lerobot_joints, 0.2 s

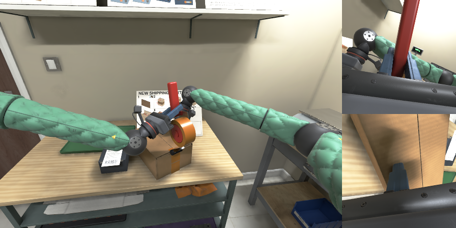R joints 83 27 -80 81 111 -86 18, 842 4 139, -29 41 -86, -51 70 50, 0. L joints 109 42 -122 128 -54 -54 -23, 714 -13 330, 60 -71 37, -80 -56 21, 22. Torso joints 603. Base. Camera 154 2 574, 90 1 -44, 2 -100 0
{"right_j1.pos": 83.3, "right_j2.pos": 27.3, "right_j3.pos": -80.1, "right_j4.pos": 81.4, "right_j5.pos": 111.2, "right_j6.pos": -85.8, "right_j7.pos": 17.7, "right_grip.pos": 0, "left_j1.pos": 109.3, "left_j2.pos": 42.4, "left_j3.pos": -121.6, "left_j4.pos": 127.6, "left_j5.pos": -53.6, "left_j6.pos": -54.2, "left_j7.pos": -22.8, "left_grip.pos": 20, "t1.pos": 603.4, "forward.pos": 0.0, "left.pos": 0.0, "turn_left.pos": 0.0}

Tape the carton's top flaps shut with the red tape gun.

{"right_j1.pos": 83.2, "right_j2.pos": 27.2, "right_j3.pos": -80.4, "right_j4.pos": 81.3, "right_j5.pos": 111.0, "right_j6.pos": -85.9, "right_j7.pos": 17.7, "right_grip.pos": 0, "left_j1.pos": 109.2, "left_j2.pos": 43.7, "left_j3.pos": -121.7, "left_j4.pos": 124.7, "left_j5.pos": -55.9, "left_j6.pos": -51.7, "left_j7.pos": -19.5, "left_grip.pos": 0, "t1.pos": 601.9, "forward.pos": 0.0, "left.pos": 0.1, "turn_left.pos": 0.0}
